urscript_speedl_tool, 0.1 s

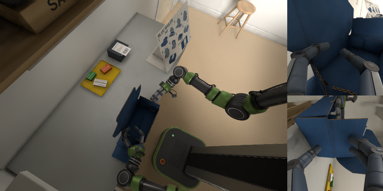R 125 738 276, -70 12 -70, -5 -99 -12, 61, tips 0 -40 145, 12 38 147, -12 38 146. L 5 742 105, -22 3 97, 97 12 22, 34, tips 0 20 144, 12 -20 146, -12 -42 146. Base. Camera 1617, 8 92 38, 100 -9 0

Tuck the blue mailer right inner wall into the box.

speedl(in_tool([0.012, 0.011, 0.020, 0.23, 0.00, -0.11]), a=5) # right
rq_move(133) # right
set_thumb([0.000, 0.000, 0.000]) # right
set_index([0.000, -0.005, -0.012]) # right
set_middle([0.000, 0.000, 0.000]) # right
speedl(in_tool([0.000, 0.000, 0.000, 0.00, 0.00, 0.00]), a=5) # left
rq_move(236) # left
set_thumb([0.000, -0.025, -0.014]) # left
set_index([0.000, 0.029, -0.010]) # left
set_middle([0.000, 0.033, 0.002]) # left
set_base([0.000, 0.000, 0.00])
